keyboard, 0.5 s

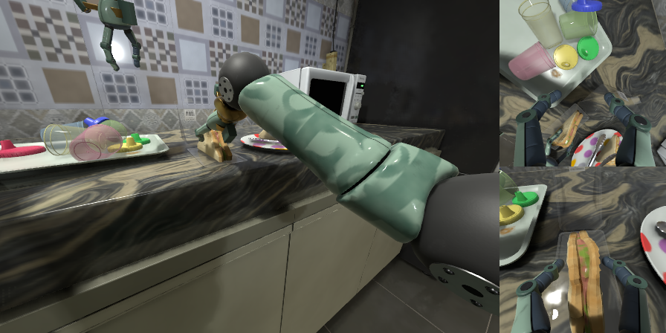R -79 62 365, -42 53 74, 87 0 50, 40, tips 0 -25 97, 0 26 97. L -256 -86 398, -19 93 32, 19 -29 94, 46, tips 0 29 97, 0 -28 97. Camera 103, 0 33 94, 100 0 0

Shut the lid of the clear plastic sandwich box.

R> w1 z6 thumb 0 -2 0
